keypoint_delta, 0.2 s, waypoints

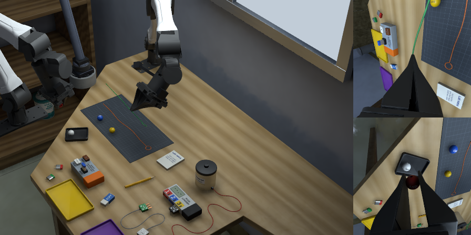R -364 1138 1489, 30 95 2, 72 -24 66, 18. L -122 1118 1448, -55 74 -39, 70 67 27, 0. Camera 1244, 1 62 78, 100 -2 0

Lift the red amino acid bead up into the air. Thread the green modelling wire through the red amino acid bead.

R498499501509498506495503493 L496496483489479478492475479
